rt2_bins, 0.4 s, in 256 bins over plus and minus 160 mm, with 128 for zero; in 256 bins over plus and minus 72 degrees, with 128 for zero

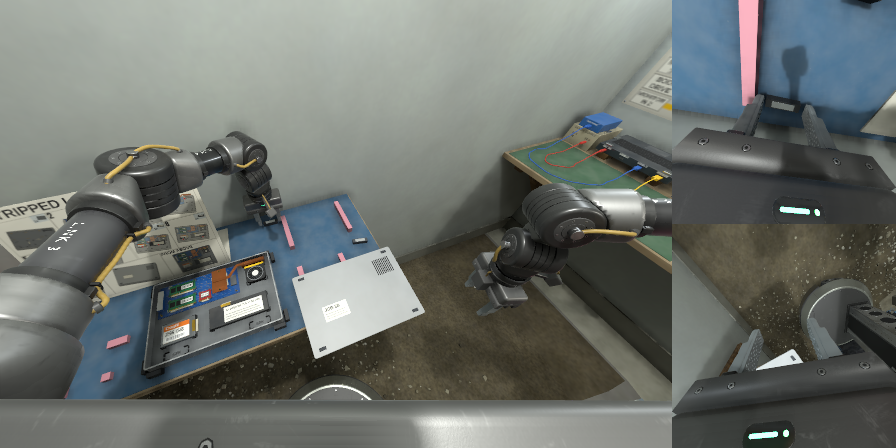R 357 -346 88, 0 0 -100, -100 -5 0, 62. L 658 233 30, 9 3 -100, -33 95 0, 55. Base. Head 0 50. Camera 127 0 645, 64 0 -77, 0 -100 0

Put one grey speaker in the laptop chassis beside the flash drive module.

0 128 128 128 128 128 128 111 128 128 120 128 128 128 128 128 128 128 128 128
